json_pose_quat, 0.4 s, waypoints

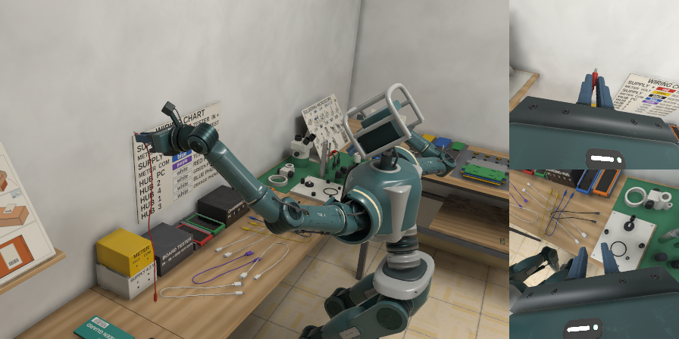R 292 -390 259, 54 39 -74, 59 -81 -1, 26. L 519 623 587, 97 0 -22, 0 -100 -1, 9. Base. Camera -373 1526 1087, 46 -78 -43, -85 -53 4
{"right": {"position": [0.292, -0.390, 0.259], "rotation": [0.113, -0.889, -0.287, -0.339], "gripper": 0.026}, "left": {"position": [0.519, 0.623, 0.587], "rotation": [0.001, -0.782, 0.004, -0.623], "gripper": 0.009}, "base": [0.000, 0.000, 0.000]}

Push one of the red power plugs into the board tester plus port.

{"left": {"position": [0.518, 0.623, 0.587], "gripper": 0.000}}
